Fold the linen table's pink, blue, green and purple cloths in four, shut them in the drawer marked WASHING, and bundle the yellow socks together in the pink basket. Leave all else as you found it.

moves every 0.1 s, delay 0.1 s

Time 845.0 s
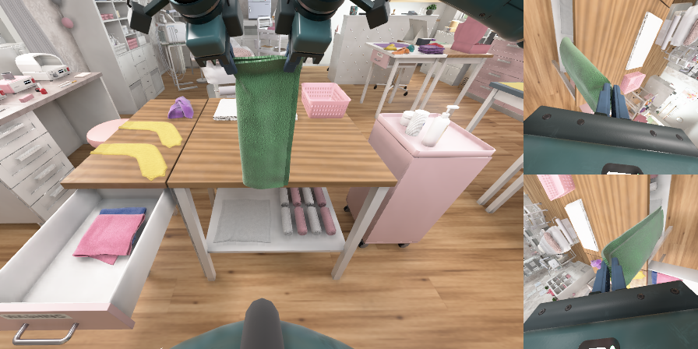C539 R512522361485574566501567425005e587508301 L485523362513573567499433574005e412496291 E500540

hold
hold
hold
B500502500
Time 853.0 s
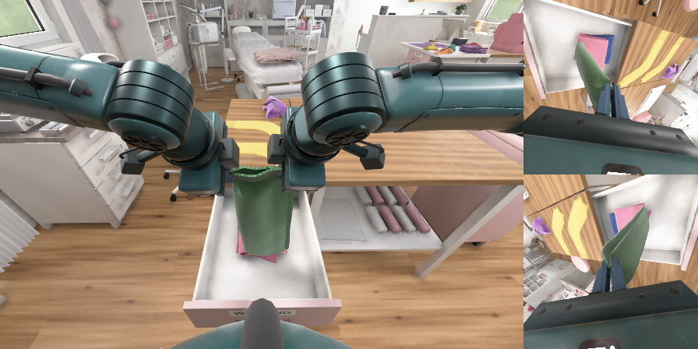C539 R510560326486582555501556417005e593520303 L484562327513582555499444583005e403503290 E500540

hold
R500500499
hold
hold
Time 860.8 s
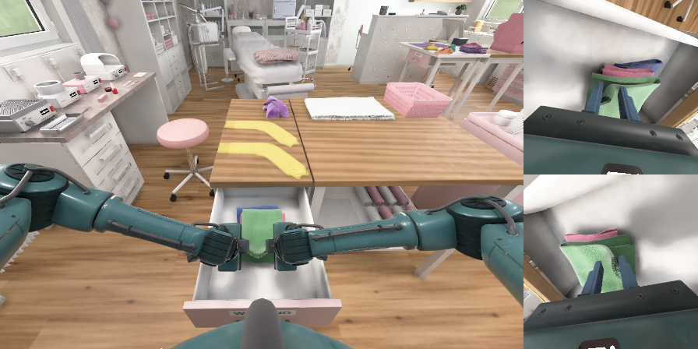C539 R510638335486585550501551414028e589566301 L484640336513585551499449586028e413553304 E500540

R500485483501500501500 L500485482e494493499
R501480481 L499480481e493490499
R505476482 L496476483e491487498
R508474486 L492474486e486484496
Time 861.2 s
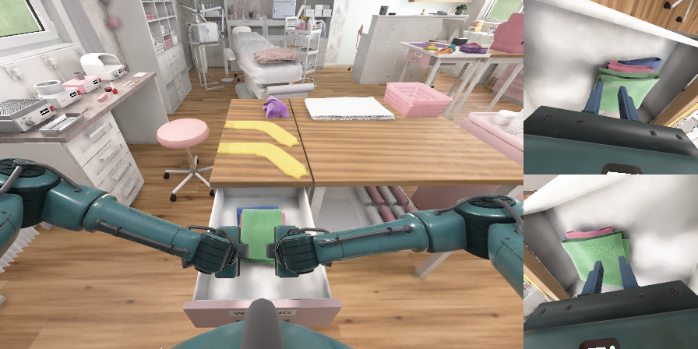C539 R511631328485585551501552414028e592564301 L484633328513585551499449586028e410549303 E500540

R511474490 L488474490e483482494
R513474492 L486474492e481482492
R514472495 L486473495e480480491
R513472497 L487472498500500500500e482478491
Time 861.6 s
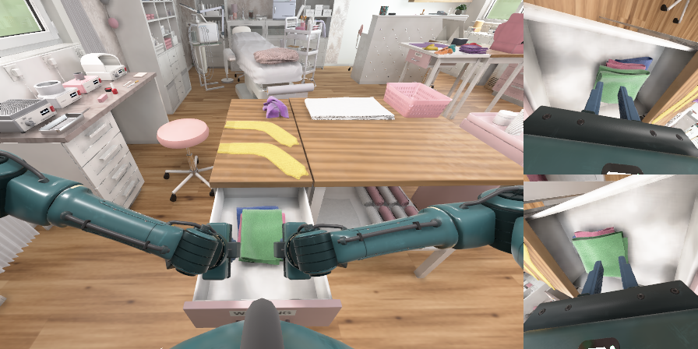C539 R516620323485585551501552414028e599557299 L479622324513585551499449586028e403542300 E500540

R511471499 L488471499
R510470500 L490471500
R510470501e511480496 L490471500
R509470501e512479496 L490470500500501500500
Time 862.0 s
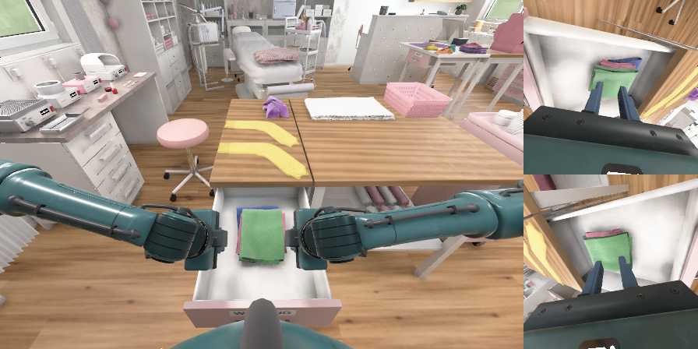C539 R521607323485585551501552414028e604549298 L474609324513585551499449586028e396533295 E500540

R508470500e509480496 L491470500
R508470500 L492470500
R508470501 L492470501
R508470500 L493470500e490480486
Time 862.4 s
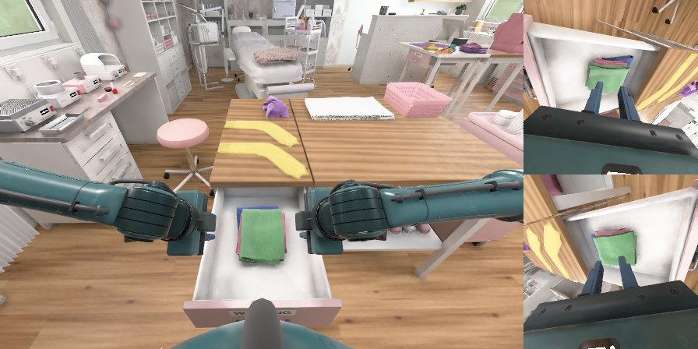C539 R524594323485585551501552415028e608541295 L470596324514585551500449586028e391525289 E500540

R507469500 L493470500
R506470500499501501500 L494470500
R504476500 L495476500
R503483501500500500500 L497484500
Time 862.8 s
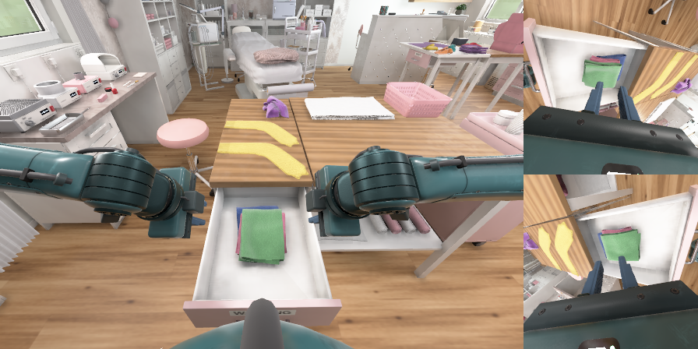C539 R527581323485585551500551414028e611535293 L467583324514585551499449586028e387518283 E500540

R501492501 L499492501
R500498500
R500500500
hold
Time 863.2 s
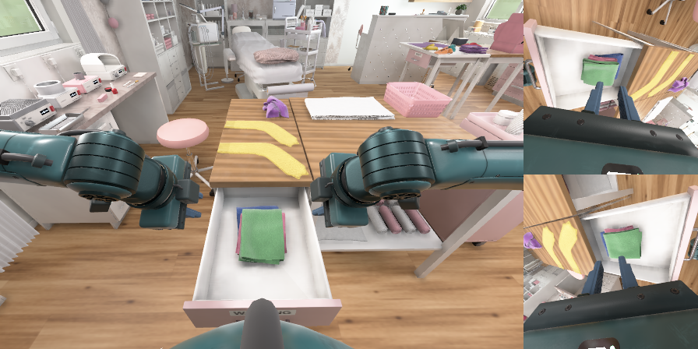C539 R528578323485585551501552414028e611534293 L467580324514585551499449586028e387518282 E500540

hold
B500499500
B500496500
B500493500
B501490500
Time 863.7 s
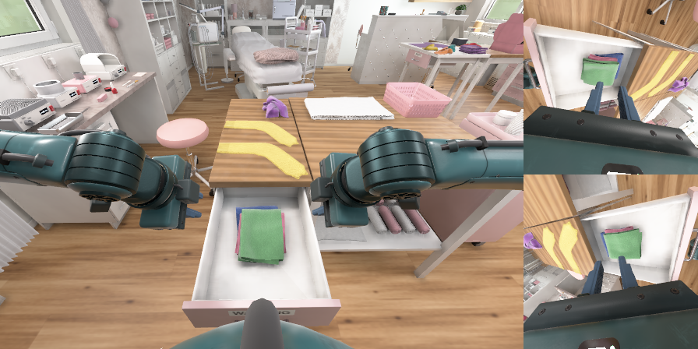C539 R528578323485585551501552414028e611534293 L467580324514585551499449586028e387518282 E500540

B501488500
B501485500
B501483500
B501480500
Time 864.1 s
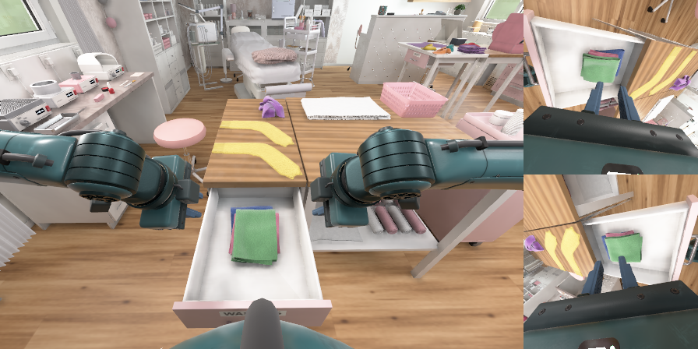C539 R528578323485585551501552414028e611534293 L467580324514585551499449586028e387518282 E500540

B501478500
B501475499
B501473499
B501471500
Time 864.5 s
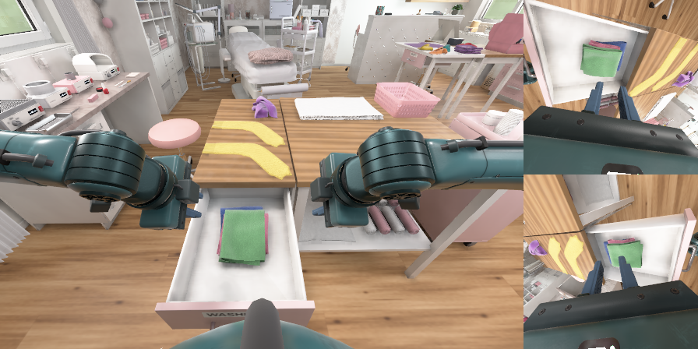C539 R528578323485585551501552414028e611534293 L467580324514585551499449586028e387518282 E500540

B501469500
B502467500
B502466500
B502465500
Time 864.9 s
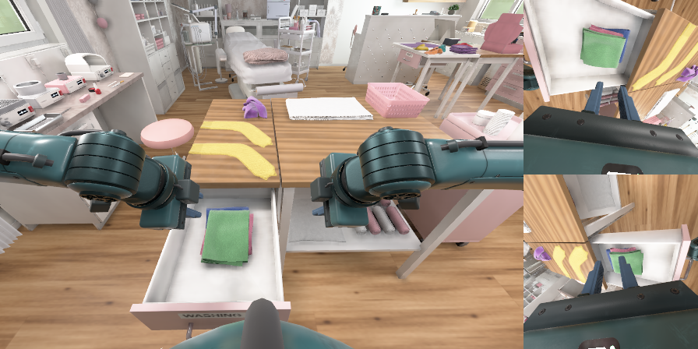C539 R528578323485585551501552414028e611534293 L467580324514585551499449586028e387518282 E500540

B501464499
B502462499
B502461500
B502460500
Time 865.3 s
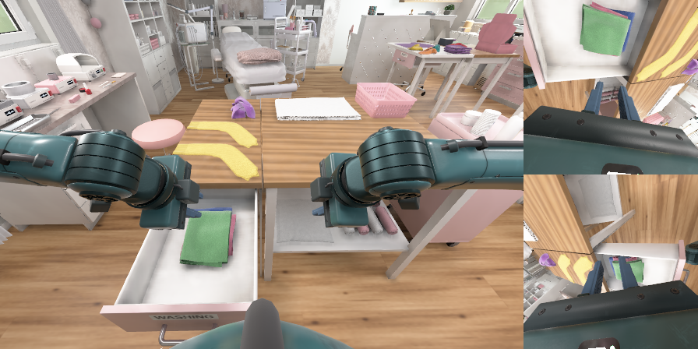C539 R528578323485585551501552414028e611534293 L467580324514585551499449586028e387518282 E500540

B502460500
L500500499501500500500 B502459500
B502459500
B502460499
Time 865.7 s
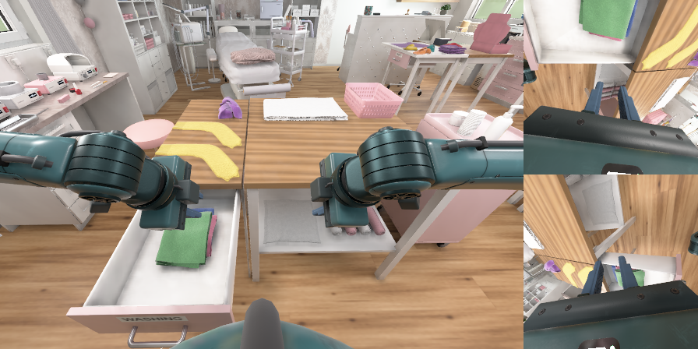C539 R528578323485585551501552414028e611534293 L467580323514585551499448586028e387518282 E500540

B502460499
B502460500
B502461500
B501462500
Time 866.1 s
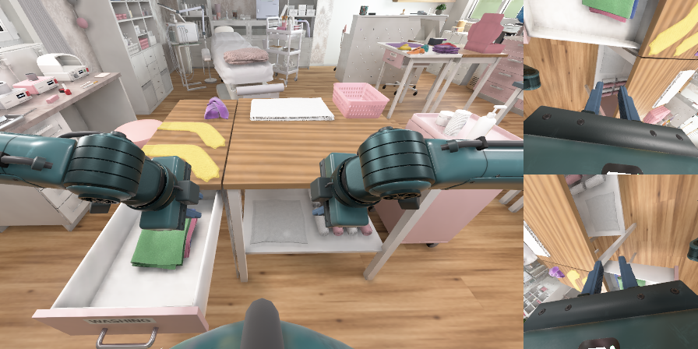C539 R528578323485585551501552414028e611534293 L467580323514585551499448586028e387518282 E500540

B501462499
B502464499
B502465500
B502467500
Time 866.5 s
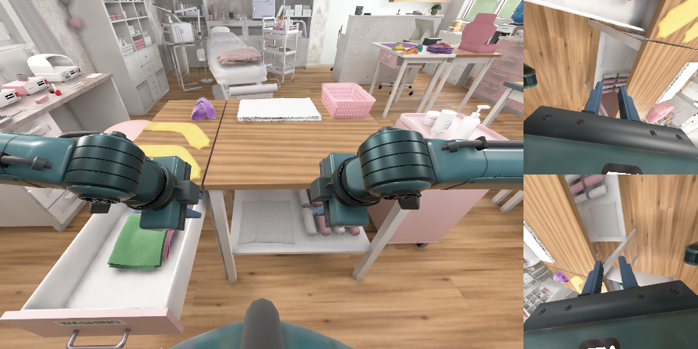C539 R528578323485585551501552414028e611534292 L467580323514585551499448586028e387518282 E500540

B501469500
B501471500
B501472500
B502474500
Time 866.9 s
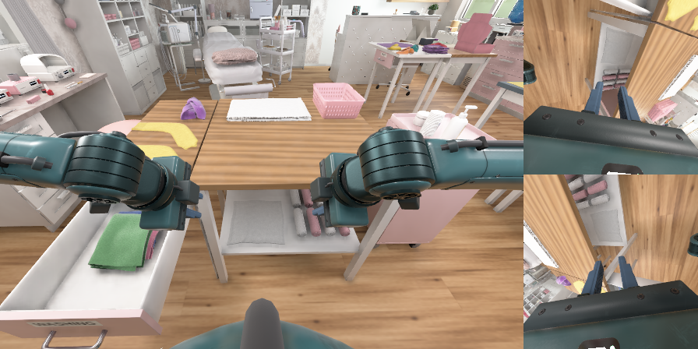C539 R528578323485585551501552414028e611534293 L467580324514585551499448585028e387518282 E500540

B501477499
B501479499
B501482500
B501484500
